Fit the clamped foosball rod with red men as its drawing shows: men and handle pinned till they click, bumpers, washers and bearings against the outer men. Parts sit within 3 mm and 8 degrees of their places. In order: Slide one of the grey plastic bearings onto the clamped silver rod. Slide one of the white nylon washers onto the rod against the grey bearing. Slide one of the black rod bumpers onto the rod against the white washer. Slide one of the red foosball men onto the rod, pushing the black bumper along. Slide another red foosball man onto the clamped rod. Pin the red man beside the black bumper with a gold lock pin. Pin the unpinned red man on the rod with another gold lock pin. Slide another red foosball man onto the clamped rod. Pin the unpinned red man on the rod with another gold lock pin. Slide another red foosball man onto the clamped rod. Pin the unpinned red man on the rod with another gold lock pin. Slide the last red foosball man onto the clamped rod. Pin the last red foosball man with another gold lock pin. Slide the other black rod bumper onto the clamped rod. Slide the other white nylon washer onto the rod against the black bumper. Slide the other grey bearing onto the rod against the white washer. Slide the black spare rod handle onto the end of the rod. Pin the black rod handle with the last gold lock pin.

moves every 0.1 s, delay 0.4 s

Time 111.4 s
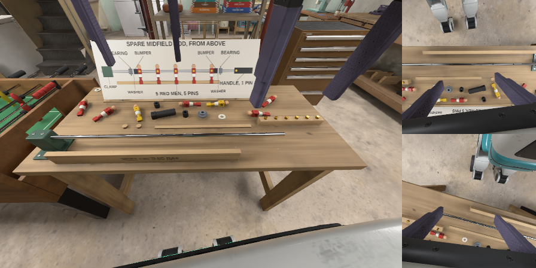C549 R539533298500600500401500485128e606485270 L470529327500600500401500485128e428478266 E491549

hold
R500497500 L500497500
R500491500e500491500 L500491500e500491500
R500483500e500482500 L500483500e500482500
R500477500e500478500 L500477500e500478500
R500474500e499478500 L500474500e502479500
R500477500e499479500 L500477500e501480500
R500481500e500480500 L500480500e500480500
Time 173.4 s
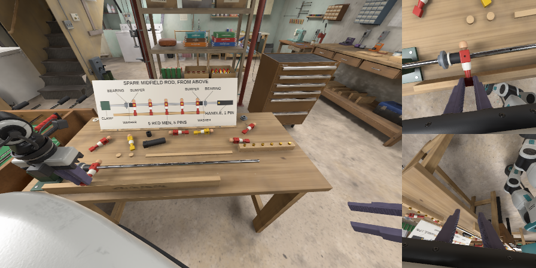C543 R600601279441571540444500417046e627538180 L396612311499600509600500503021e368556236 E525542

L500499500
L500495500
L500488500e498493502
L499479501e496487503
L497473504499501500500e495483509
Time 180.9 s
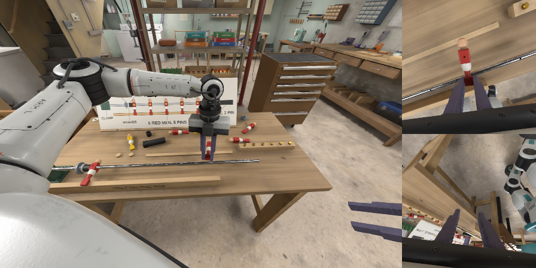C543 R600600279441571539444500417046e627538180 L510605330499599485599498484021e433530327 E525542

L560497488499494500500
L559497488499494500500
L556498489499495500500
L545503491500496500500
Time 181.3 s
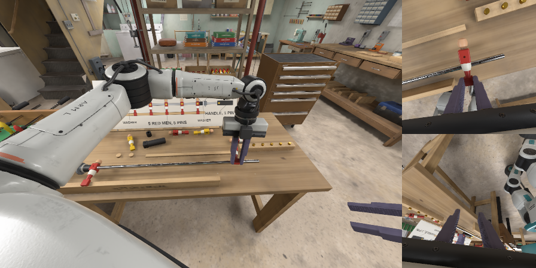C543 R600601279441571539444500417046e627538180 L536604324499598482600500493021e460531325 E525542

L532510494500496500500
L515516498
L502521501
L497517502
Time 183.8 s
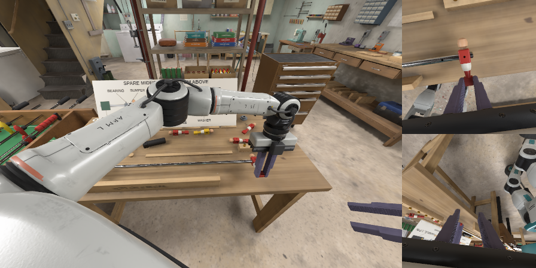C543 R600601279441570540444500417046e627538180 L554613317500598481600501504021e480537318 E525542

L442499497e445491505
Re500501500 L442500497e446493501
L442499497
L442499498
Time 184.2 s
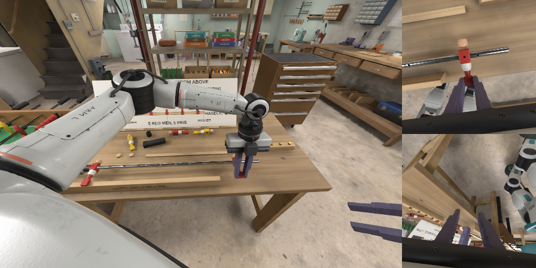C543 R600601279441570540444500417046e627538180 L536613316501598481600500504021e458535326 E525542

L442500498
L442500497
L442500497
L442500498
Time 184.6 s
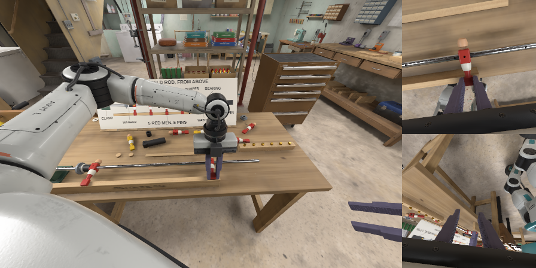C543 R600600279441570540444500417046e627537180 L511612315501598481600500504021e433532327 E525542

L442500498
L442500497
L442500497
L442500498
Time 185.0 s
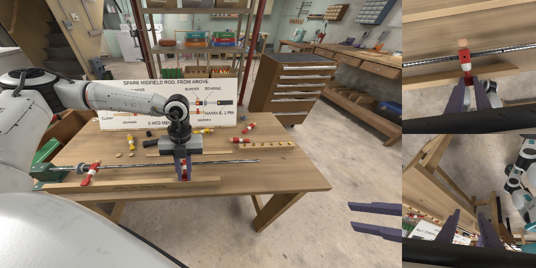C543 R600600279441570540444500417046e627538180 L482612314501598481600500504021e408533319 E525542

L445500498
L448500498
L455500498
L462500499
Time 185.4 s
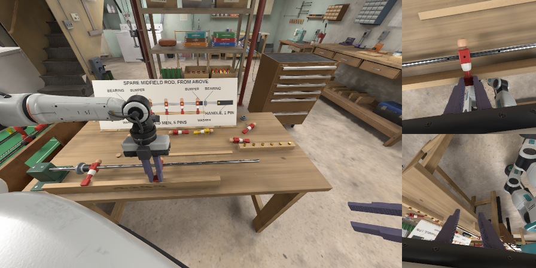C543 R600600279441570540444500417046e627538180 L456612313501598481600500504021e385536302 E525542

L470500499e491507474
L478500499
L487500500
L493500500
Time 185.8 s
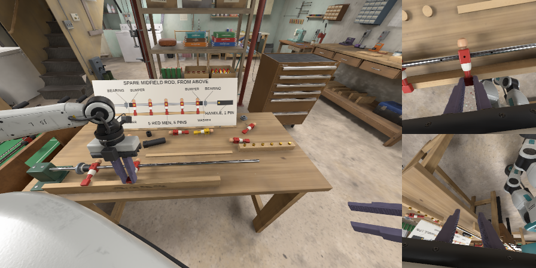C543 R600600279441570540444500417046e627538180 L436612312501598481600500504021e372539282 E525542

L497501500503500501500
L499503501506500501500
L500502500505500500500
hold
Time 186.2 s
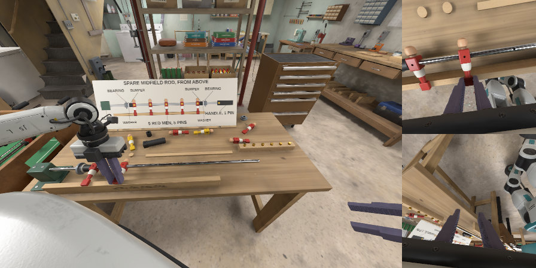C543 R600601279441570540444500417046e627538180 L424612311500598481600500504021e369542273 E525542

hold
hold
hold
L500500500500500500521
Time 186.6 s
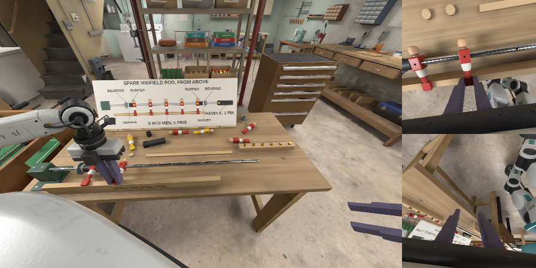C543 R600601279441571540444500417046e627538180 L423613311499599486600501504021e368542270 E525542

hold
hold
hold
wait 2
L500497500
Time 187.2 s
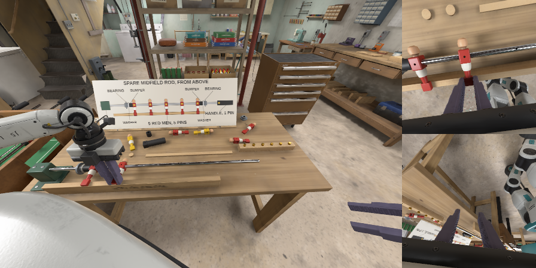C543 R600601279441571540444500417046e627538180 L423613311500599487600501504029e367542270 E525542

L500492500
L500485500
L500477500
L500474500
L500477500
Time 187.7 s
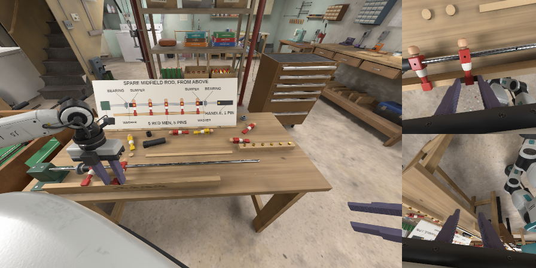C543 R600601279441571540444500417046e627538180 L423613311500599487600501504042e367542270 E525542

L500484500
hold
hold
hold
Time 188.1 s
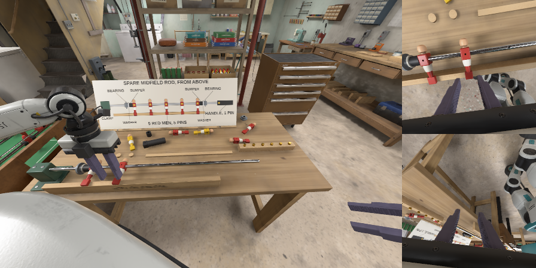C543 R600601279441571540444500417046e627538180 L423605311500599487600501504042e367542269 E525542

hold
hold
B500500504
B500500511
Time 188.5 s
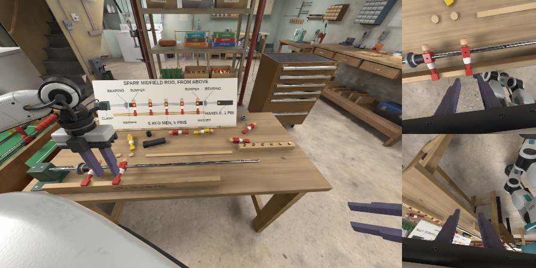C543 R600601279441571540444500417046e627538180 L423599311500599487600501504042e368542270 E525542

L500500500 B500500519
B500500527
B500500534
R499500501 B500500541
L499500500 B500500547
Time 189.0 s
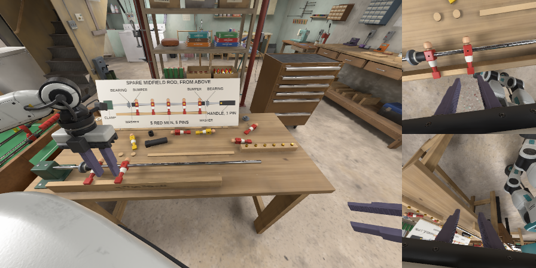C543 R600601279441570540444500417046e626538179 L423600311500599487600501504042e368542271 E525542

B499500553
B499500559
L500500499 B499500565
B500500569
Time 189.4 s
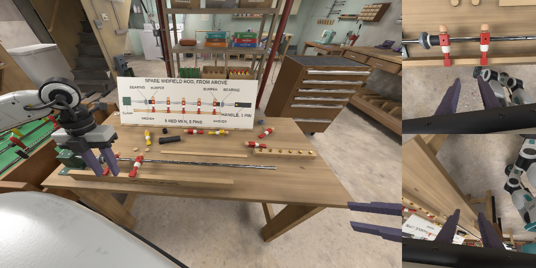C543 R599601279441570539444500417046e626538177 L423600311500599487600501504042e369542273 E525542

R500500501 B500500573
L499500500 B499500576
B499500578
B499500579
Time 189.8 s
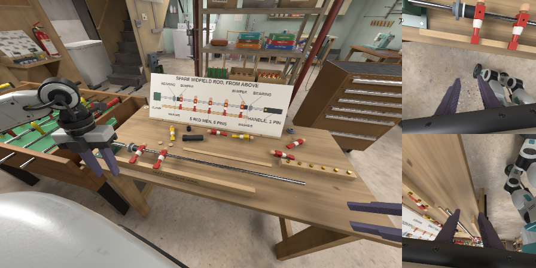C543 R599601279441570539445500417046e626537176 L423600311500599487600501504042e369542273 E525542

B499500581
B499500581
B499500580
B499500579
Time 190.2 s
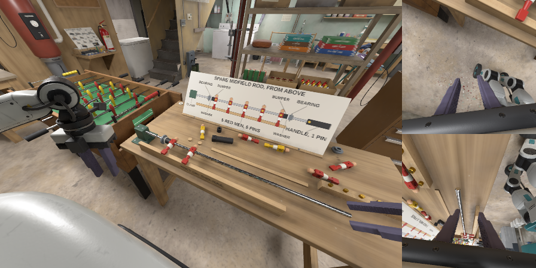C543 R599601279441570539445500417046e626537176 L422600311500599487600501504042e369542274 E525542

B500500577
B500500574
B499500571
B499500566
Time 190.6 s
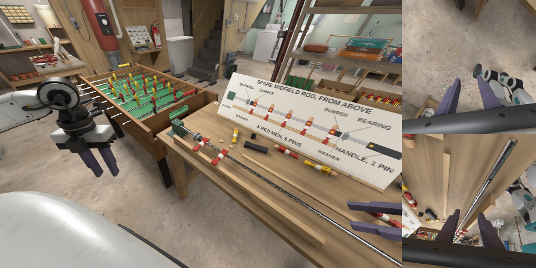C543 R599601279441571539445500417046e627537180 L422600311500599487600501504042e367542270 E525542

B499500561
L501500500 B499500556
B500500551
R500500499 B500499544
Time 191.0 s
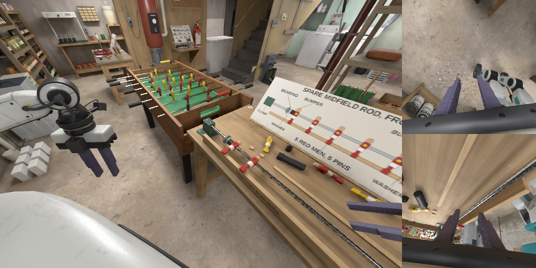C543 R599601279441571539445500417046e626537177 L422600311500599487600501504042e369542273 E525542

B500500537
R501500499 B500500529
L500500501 B500500522
B499500515
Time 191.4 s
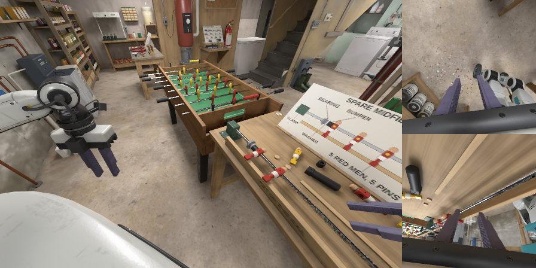C543 R599601279441571539445500417046e627537180 L423600311500599487600501504042e368542270 E525542

R501500499 L501500500 B499500507
L501500500
hold
hold
